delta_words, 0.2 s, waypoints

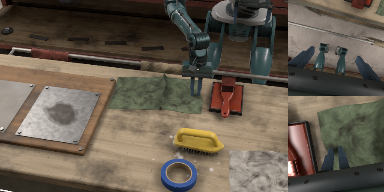R 174 1026 1197, -3 98 -21, -99 0 12, 14. L 398 844 1403, 0 100 0, -98 0 22, 110. Camera 1902, -2 66 75, 100 2 0

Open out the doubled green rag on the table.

R left 4 down 2 tipnear 1 tipright 1 close 14 L left 1
